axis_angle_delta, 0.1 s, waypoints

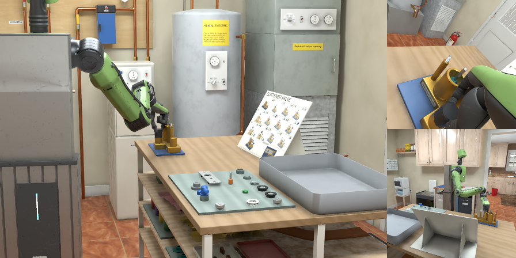R 572 -439 920, 0 -1 -100, 60 -80 1, 14, tips 6 26 123, 16 66 125, 7 44 63, -10 42 57. Base. Camera -1999 -288 1401, 98 -12 -18, -12 -99 0

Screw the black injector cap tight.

position: -0.2 -0.2 0.0; rotation: 0.27 -0.38 -0.89 4.2; gripper: 0.0; thumb: 1.8 3.6 -1.5; index: 0.6 -3.3 -1.5; middle: 0.0 0.0 0.0; ring: 0.0 0.1 -0.1
base: 0.0 0.0 0.0
